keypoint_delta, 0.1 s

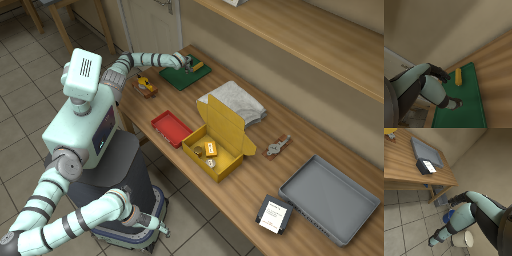R -171 984 348, 0 100 0, 97 0 -26, 81, tips 13 -10 103, 18 89 104, 3 90 105. L -67 1144 1348, 7 98 20, -34 21 -92, 52, tips 13 -7 104, 18 -71 105, 4 -71 105. Base. Camera 1269, -3 78 62, 100 4 0

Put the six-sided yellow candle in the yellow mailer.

R500500500 L512508524514502507481492521t500500500i500500500m500500500 B500500500
